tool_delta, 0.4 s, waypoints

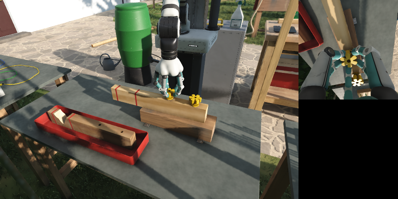R 59 407 655, 0 100 0, 99 0 -14, 39, tips 0 -24 147, 27 -9 146, 18 25 147, -16 24 147, -24 -8 146. Base. Camera 584, -3 56 83, 100 6 0

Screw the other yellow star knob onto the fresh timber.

R501500502500500600485t500510496i488508494m488486493r511486493l514506492 B500500500
